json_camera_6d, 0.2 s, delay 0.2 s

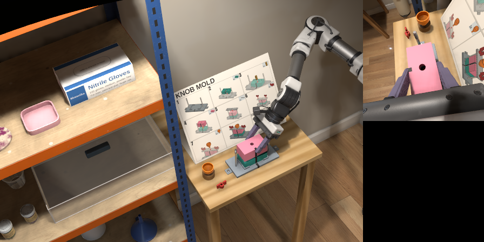R 271 87 1928, -49 77 41, -46 -63 63, 56. Base. Camera 1611, -9 -66 -75
{"arm": {"position": [0.271, 0.087, 1.928], "rotation": [-0.741, -0.114, -0.662, -0.462, -0.629, 0.625], "gripper": 0.056}, "base": [0.000, 0.000, 0.000]}

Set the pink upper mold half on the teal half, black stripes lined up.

{"arm": {"position": [0.272, 0.093, 1.934], "rotation": [-0.740, -0.115, -0.662, -0.462, -0.629, 0.626], "gripper": 0.044}, "base": [0.000, 0.000, 0.000]}
